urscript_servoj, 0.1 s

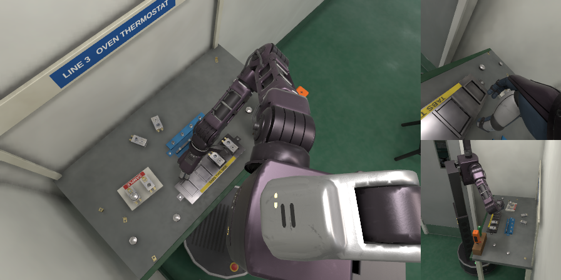R joints 5 64 -63 120 39 -27 -7, 247 -150 895, -1 0 -100, 43 90 0, 48, tips 12 9 105, 20 70 105, 6 70 105, -8 34 55, -18 32 50. Torso joints 853. Base. Camera 195 41 1824, 1 -32 -95, -97 -23 6
servoj([0.0907, 1.1231, -1.0960, 2.0960, 0.6752, -0.4794, -0.1305])
rq_move(102)
set_thumb([0.012, 0.009, 0.105])
set_index([0.020, 0.070, 0.105])
set_middle([0.006, 0.070, 0.105])
set_ring([-0.008, 0.034, 0.055])
set_little([-0.018, 0.032, 0.050])
set_torso([0.853])
set_base([0.000, 0.000, 0.0000])

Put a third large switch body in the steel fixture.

servoj([0.4093, 1.1134, -1.2781, 1.9268, 1.1500, -0.4604, -0.5262])
rq_move(103)
set_middle([0.006, 0.069, 0.105])
set_ring([-0.008, 0.034, 0.056])
set_little([-0.017, 0.032, 0.049])
